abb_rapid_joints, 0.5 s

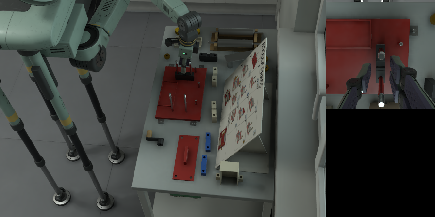R joints -77 105 82 122 67 95 134, 576 93 95, -15 0 -99, 1 100 0, 30. Torso joints 620. Base. Camera 840 -1179 1560, -17 57 -80, 98 15 -11
MoveAbsJ [-76.8,105.2,82.1,122.0,66.6,94.7,134.1], vmax, fine, tool0;
g_MoveTo 29.7;
Set_torso [619.9];
Set_base [0.0,0.0,0.0];

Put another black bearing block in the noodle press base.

MoveAbsJ [-78.2,108.1,76.3,114.1,63.7,99.7,141.5], vmax, fine, tool0;
Set_torso [618.8];
Set_base [-0.2,0.2,0.0];
